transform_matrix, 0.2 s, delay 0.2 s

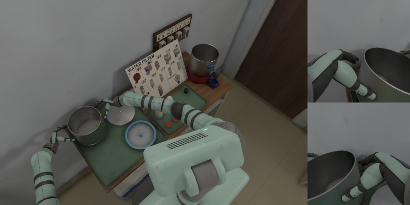R 640 -8 934, -2 82 -57, 100 3 0, 81, tips 13 -10 103, 18 88 105, 4 90 105. L 635 186 932, 1 -82 -57, -100 -1 0, 81, tips 13 11 103, 18 -89 104, 3 -90 105. Base. Camera 18 125 1870, 42 -36 -83, -65 -76 0
right matrix: -0.013 1.000 -0.025 0.640 0.573 0.027 0.819 -0.008 0.819 -0.004 -0.574 0.934; gripper: 0.081; thumb: 0.013 -0.010 0.103; index: 0.018 0.088 0.105; middle: 0.004 0.090 0.105
left matrix: 0.008 -1.000 0.012 0.635 -0.569 -0.014 -0.822 0.186 0.822 0.000 -0.569 0.932; gripper: 0.081; thumb: 0.013 0.011 0.103; index: 0.018 -0.089 0.104; middle: 0.003 -0.090 0.105
base: 0.000 0.000 0.000

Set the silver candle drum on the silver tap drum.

right matrix: -0.011 1.000 -0.018 0.639 0.576 0.021 0.817 0.009 0.817 -0.002 -0.577 0.925; thumb: 0.013 -0.010 0.104; index: 0.018 0.089 0.105; middle: 0.004 0.089 0.105
left matrix: 0.010 -1.000 0.017 0.634 -0.575 -0.020 -0.818 0.168 0.818 -0.002 -0.575 0.924; thumb: 0.012 0.011 0.103
